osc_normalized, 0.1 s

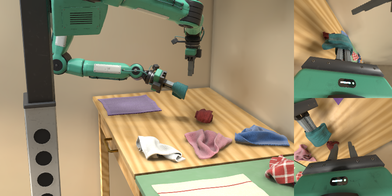R 592 135 348, -2 0 -100, 50 86 -2, 34. L 504 66 292, 83 -46 -33, 0 -58 81, 4. Base. Camera -136 -1748 846, 25 92 -30, 97 -26 0

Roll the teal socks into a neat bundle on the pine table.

[-0.004, -0.021, 0.003, 0.009, 0.014, -0.005, 0.34, -0.009, 0.018, -0.029, 0.056, 0.010, -0.030, 0.98, 0.000, 0.000, 0.000]
